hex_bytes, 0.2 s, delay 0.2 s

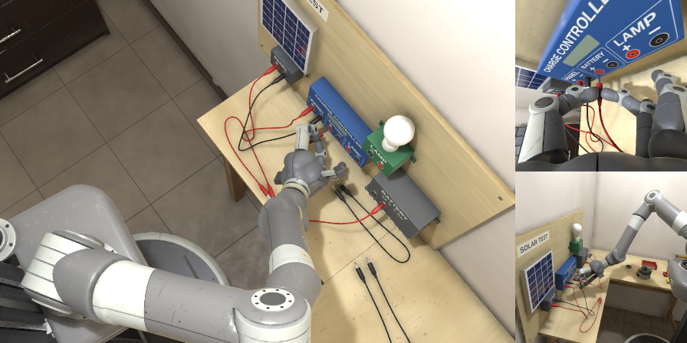R 141 1257 479, 33 47 82, 36 74 -57, 3, tips 0 -16 158, 30 94 177, 0 10 161, -30 94 177. Base. Camera 1388, 0 95 30, 100 0 0

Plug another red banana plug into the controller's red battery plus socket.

8187FE822800800800FFF800800800800800800800800800800800800800800800
